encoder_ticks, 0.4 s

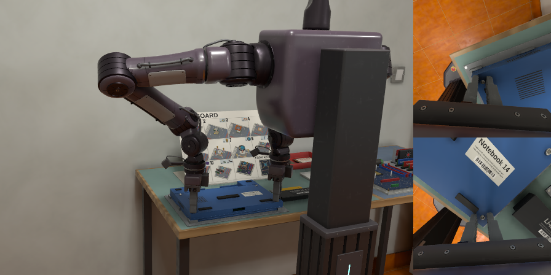R joints 72 13 -114 118 -74 -28 147, 231 -24 44, 0 0 -100, 73 -68 0, 18. L joints 75 78 -121 132 -54 -32 18, 232 276 43, 0 0 -100, 90 -44 0, 14. Torso joints 803. Base. Camera -911 690 570, 90 -36 -24, -36 -93 2
2868,2195,756,3389,1209,1725,3726,18,2896,2939,669,3555,1430,1685,2258,14,803,0,0,2048

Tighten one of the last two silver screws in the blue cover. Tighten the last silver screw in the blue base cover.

2913,2175,717,3394,1252,1749,3357,14,2866,2947,700,3559,1429,1679,2637,14,803,0,0,2048
